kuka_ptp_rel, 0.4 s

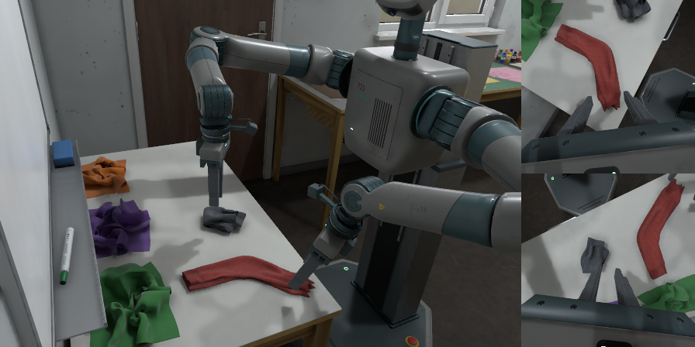R joints 101 18 -100 99 -81 81 -68, 577 -14 900, 0 0 -100, 52 85 0, 32. L joints 107 66 -123 138 72 -52 22, 463 248 830, 23 -31 -92, -81 -59 0, 74. Torso joints 618. Base. Camera 867 813 1469, -39 -78 -49, -91 42 5

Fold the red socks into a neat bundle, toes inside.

R: PTP_REL {A1 1.47, A2 5.57, A3 -0.93, A4 10.40, A5 -0.79, A6 -1.20, A7 16.25}
R: GRIP(25.6)
L: PTP_REL {A1 -0.87, A2 1.47, A3 -0.11, A4 0.13, A5 -1.29, A6 1.74, A7 -0.81}
